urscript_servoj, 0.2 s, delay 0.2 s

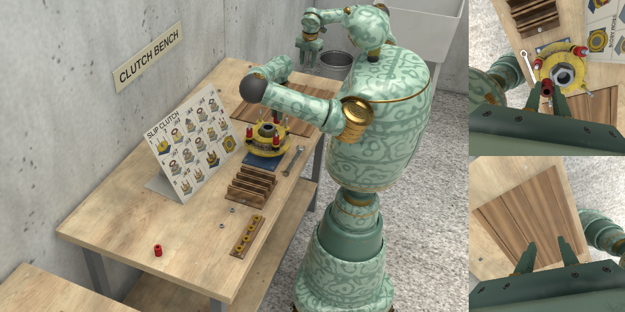R joints 120 80 -113 119 -120 110 -76, 370 -390 216, 0 0 -100, -98 20 0, 43. L joints 113 19 -105 115 130 -89 -2, 353 36 208, -1 1 -100, 86 -51 -1, 22. Torso joints 402. Base. Camera -143 1514 1273, 32 -71 -63, -91 -41 -1
servoj([2.0962, 1.3961, -1.9650, 2.0758, -2.1031, 1.9231, -1.3282]) # right
rq_move(156) # right
servoj([1.9794, 0.3277, -1.8383, 2.0143, 2.2611, -1.5565, -0.0322]) # left
rq_move(204) # left
set_torso([0.402])
set_base([0.000, 0.000, 0.0000])

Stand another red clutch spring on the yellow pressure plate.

servoj([2.0961, 1.3957, -1.9645, 2.0760, -2.1019, 1.9224, -1.3272]) # right
servoj([1.9640, 0.1022, -1.8112, 1.8735, 2.2729, -1.5292, 0.0406]) # left
rq_move(255) # left
set_base([0.000, 0.000, -0.0001])
